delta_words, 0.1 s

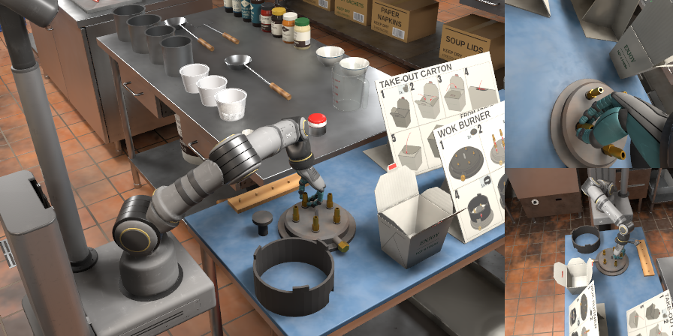R 94 965 1305, -32 93 20, 79 38 -48, 10, tips 13 28 104, 20 47 105, 6 55 106. Base. Camera 1906, -3 55 83, 100 5 0

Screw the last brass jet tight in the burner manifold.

R left 2 down 1 near 2 cw 18 tipleft 1 close 10t503512496i499497499m499489496
